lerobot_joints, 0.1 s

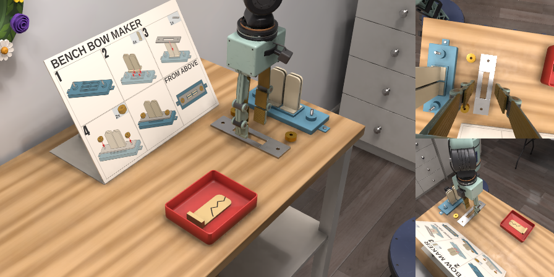R joints 24 40 110 0 31 48, 695 -296 52, 0 0 -100, 95 32 0, 64. Torso joints 121. Base. Camera 1419 653 881, -43 -68 -60, -85 53 1
{"j1.pos": 23.9, "j2.pos": 39.6, "j3.pos": 109.8, "j4.pos": -0.4, "j5.pos": 30.6, "j6.pos": 47.6, "grip.pos": 36, "t1.pos": 121.3, "forward.pos": 0.0, "left.pos": 0.0, "turn_left.pos": 0.0}

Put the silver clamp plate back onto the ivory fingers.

{"j1.pos": 23.9, "j2.pos": 39.9, "j3.pos": 109.7, "j4.pos": -0.4, "j5.pos": 30.5, "j6.pos": 47.4, "grip.pos": 36, "t1.pos": 121.3, "forward.pos": 0.0, "left.pos": 0.0, "turn_left.pos": 0.0}
